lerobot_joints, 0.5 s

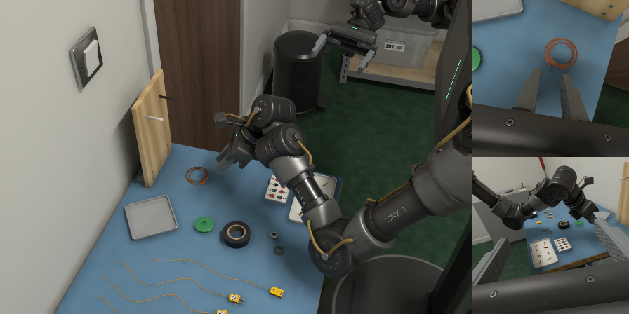R joints -5 52 -2 136 -41 19 -127, 355 -171 231, 23 97 -7, 97 -22 5, 110. L joints 27 5 -35 106 -19 -100 -119, 573 95 69, 56 8 -82, 14 -99 0, 26. Torso joints 744. Camera 296 912 946, 20 -68 -70, -96 -28 0
{"right_j1.pos": -4.5, "right_j2.pos": 52.5, "right_j3.pos": -2.4, "right_j4.pos": 136.4, "right_j5.pos": -41.1, "right_j6.pos": 18.8, "right_j7.pos": -126.6, "right_grip.pos": 100, "left_j1.pos": 27.2, "left_j2.pos": 5.4, "left_j3.pos": -35.2, "left_j4.pos": 105.8, "left_j5.pos": -18.8, "left_j6.pos": -100.0, "left_j7.pos": -119.3, "left_grip.pos": 24, "t1.pos": 743.6}

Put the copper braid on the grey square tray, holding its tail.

{"right_j1.pos": -4.6, "right_j2.pos": 52.5, "right_j3.pos": -2.3, "right_j4.pos": 136.4, "right_j5.pos": -41.1, "right_j6.pos": 18.8, "right_j7.pos": -126.6, "right_grip.pos": 100, "left_j1.pos": 29.6, "left_j2.pos": 8.5, "left_j3.pos": -39.5, "left_j4.pos": 97.1, "left_j5.pos": -18.8, "left_j6.pos": -90.8, "left_j7.pos": -114.7, "left_grip.pos": 24, "t1.pos": 743.6}
